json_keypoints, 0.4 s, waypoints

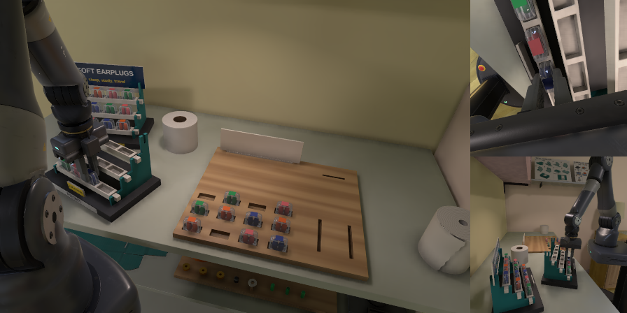R 328 229 814, 0 0 -100, 100 -3 0, 16. Base. Camera -40 -365 1320, 72 39 -58, 50 -86 5
{"arm": {"points": [328.0, 228.7, 933.7, 310.4, 229.4, 813.6, 346.1, 228.3, 813.7]}, "base": [0.0, 0.0, 0.000]}

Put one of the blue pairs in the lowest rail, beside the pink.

{"arm": {"points": [327.1, 229.2, 930.4, 304.6, 230.1, 810.3, 350.2, 228.6, 810.4]}}
